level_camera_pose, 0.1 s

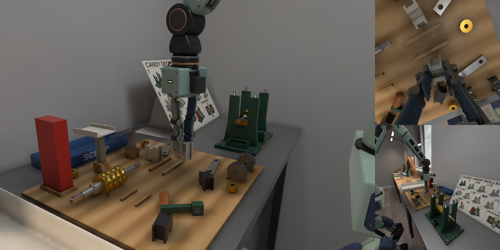R -3 224 620, 0 100 0, 68 0 73, 22. Base. Camera 312, 1 28 96, 100 -3 0
R499556405500600500568500573022 B500500500

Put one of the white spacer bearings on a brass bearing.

R499555405500600500568500573012
